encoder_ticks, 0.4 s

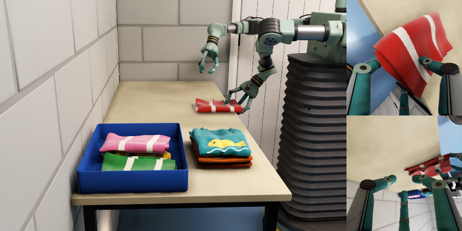R joints 85 56 -88 91 -95 66 77, 591 -255 150, 30 49 -82, -47 82 32, 40, tips 0 -28 147, 24 14 147, -24 14 147. L joints 95 -7 -133 109 -162 87 112, 482 -41 6, 63 0 -78, 78 0 63, 67, tips 0 44 146, 35 -20 146, -36 -21 146. Torso joints 328. Base. Camera 928 1574 506, -9 -95 -31, -100 9 1
3020,2683,1050,3078,969,2802,2921,40,0,-28,147,24,14,147,-24,14,147,3127,1971,538,3294,199,3036,3321,67,0,44,146,35,-20,146,-36,-21,146,328,0,0,2048

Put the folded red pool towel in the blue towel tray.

3020,2683,1050,3078,969,2802,2921,40,0,-28,147,24,14,147,-23,13,147,3133,1971,543,3297,204,3038,3318,54,0,36,147,29,-17,146,-29,-17,147,328,0,0,2048
